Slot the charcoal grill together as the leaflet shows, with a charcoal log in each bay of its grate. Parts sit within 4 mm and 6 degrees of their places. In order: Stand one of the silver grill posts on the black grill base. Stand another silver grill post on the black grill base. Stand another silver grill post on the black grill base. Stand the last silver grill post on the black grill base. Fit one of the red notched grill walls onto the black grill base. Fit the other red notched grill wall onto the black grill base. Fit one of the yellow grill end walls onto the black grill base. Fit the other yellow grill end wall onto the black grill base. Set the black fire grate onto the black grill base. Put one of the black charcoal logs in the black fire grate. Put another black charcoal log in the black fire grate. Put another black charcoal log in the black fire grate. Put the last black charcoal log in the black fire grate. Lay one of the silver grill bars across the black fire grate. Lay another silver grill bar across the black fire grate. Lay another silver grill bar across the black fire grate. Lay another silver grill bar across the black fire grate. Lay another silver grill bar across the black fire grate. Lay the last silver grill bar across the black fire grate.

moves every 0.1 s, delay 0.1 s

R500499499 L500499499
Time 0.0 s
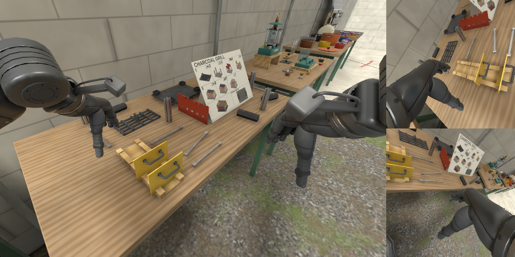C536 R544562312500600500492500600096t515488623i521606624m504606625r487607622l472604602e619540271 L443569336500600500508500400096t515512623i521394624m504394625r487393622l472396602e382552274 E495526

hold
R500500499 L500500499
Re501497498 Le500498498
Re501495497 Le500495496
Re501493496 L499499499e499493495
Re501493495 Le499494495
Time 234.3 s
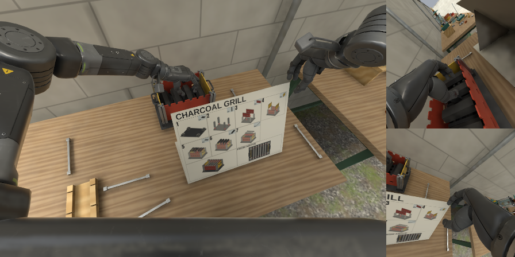C558 R571588345500600500509500600040t515519624i524575626m506574625r490540566l478539560e628538267 L491631379523597511409525467034t515479625i524429625m506429625r490460563l479461557e418549317 E500558

L499499499l500500502
hold
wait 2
L499496499t500502500i500497500m500497500
L498492499t500508500i500491500m500491500
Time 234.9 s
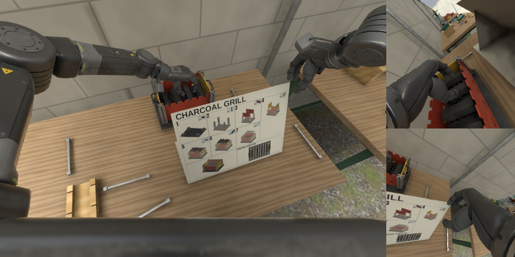C558 R571588345500600500509500600040t515519624i524575626m506574625r490540566l478539560e628538267 L491631379523597511409525467034t515478625i524429625m506429625r490459566l479461560e418549317 E500558

L495484499t500513500i500486500m500486500
L490477499500499500500t500517500i500483500m500484500
L479473500499497500500t500518500i500483500m500483500
L466473501499495500500t500516500i499486500m500485500
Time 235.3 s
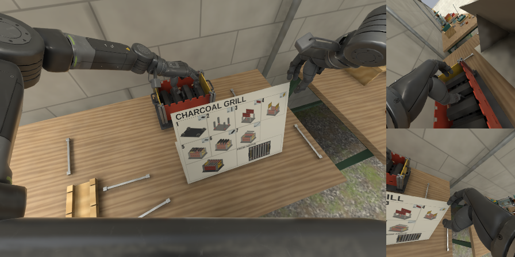C558 R571588345500600500509500600040t515519624i524575626m506574625r490540566l478539560e627538267 L489625379522597511409525467065t515493625i524412626m507413625r490459566l479461560e416545316 E500558

L453480502499493501500
L448488502499493501500
L452495501499494501500i500499500
L461497501499495500500e477501488
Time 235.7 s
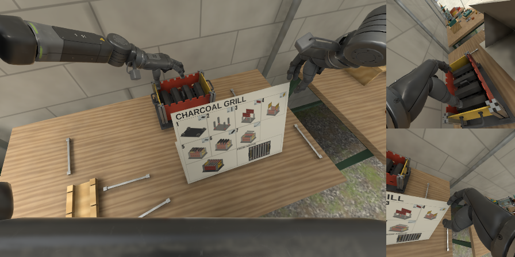C558 R571588345500600500509500600040t515519624i524575626m506574625r490540566l478539560e628538267 L471618380521597511412524458090t515506625i523401625m507401625r490459566l479461560e406537312 E500558

L475498500e484504492
L486499500500498500500
hold
hold
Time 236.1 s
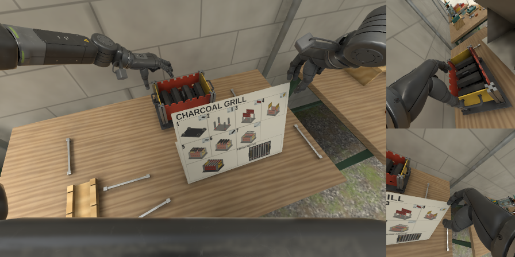C558 R571588345500600500509500600040t515519624i524575626m506574625r490540566l478539560e628538267 L462618381520597512414523455091t515506625i523401625m507401625r490459566l479461560e399538308 E500558

hold
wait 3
L500498498
hold
hold
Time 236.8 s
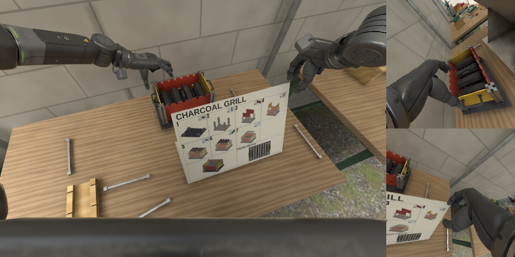C558 R571589345500600500509500600040t515519624i524575626m506574625r490540566l478539560e628538267 L463618381520597512414523454091t515506625i523401625m507401625r490459566l479461560e399538308 E500558

hold
B500499499
B500495490
B501487474
